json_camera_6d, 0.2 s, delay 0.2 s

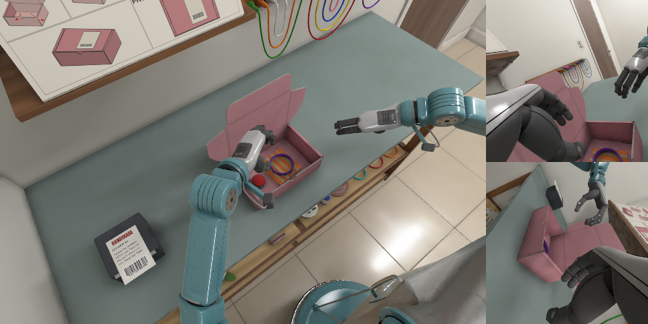R 294 -88 783, -29 7 95, -95 4 -30, 45, tips 15 15 125, 21 76 126, 4 75 125. L 60 -21 674, 44 12 89, -10 99 -8, 39, tips 16 -21 124, 21 -74 125, 4 -76 125. Base. Camera 1547, -2 -52 -86
{"right": {"position": [0.294, -0.088, 0.783], "rotation": [0.059, 0.997, -0.054, -0.954, 0.041, -0.297], "gripper": 0.045, "thumb": [0.015, 0.015, 0.125], "index": [0.021, 0.076, 0.126], "middle": [0.004, 0.075, 0.125]}, "left": {"position": [0.060, -0.021, 0.674], "rotation": [0.890, 0.054, -0.452, -0.102, 0.991, -0.083], "gripper": 0.039, "thumb": [0.016, -0.021, 0.124], "index": [0.021, -0.074, 0.125], "middle": [0.004, -0.076, 0.125]}, "base": [0.000, 0.000, 0.000]}

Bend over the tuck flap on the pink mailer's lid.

{"right": {"position": [0.204, -0.080, 0.800], "rotation": [0.355, 0.903, 0.242, -0.852, 0.419, -0.313], "gripper": 0.030, "thumb": [0.015, 0.020, 0.125], "index": [0.021, 0.073, 0.126], "middle": [0.004, 0.073, 0.125]}, "left": {"position": [-0.029, -0.037, 0.639], "rotation": [0.774, 0.017, -0.633, 0.089, 0.987, 0.134], "gripper": 0.047, "thumb": [0.016, -0.016, 0.125], "index": [0.021, -0.078, 0.126], "middle": [0.004, -0.078, 0.126]}, "base": [0.000, 0.000, 0.000]}
